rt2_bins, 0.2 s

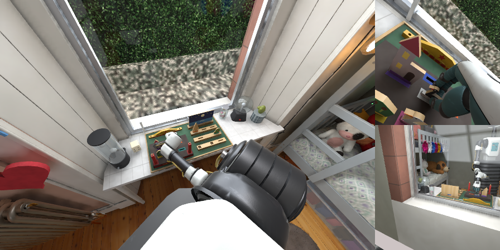R 467 -340 784, 2 -3 -100, 88 -46 3, 3, tips 15 37 124, 23 55 125, 6 55 125, -10 43 56, -22 42 51. Base. Head -47 49. Camera 52 -74 1548, 44 -47 -76, -73 -68 0

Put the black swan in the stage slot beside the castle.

0 128 128 128 128 128 128 222 128 122 128 128 134 128 128 133 128 128 128 129 128 128 128 128 128 128 128 128
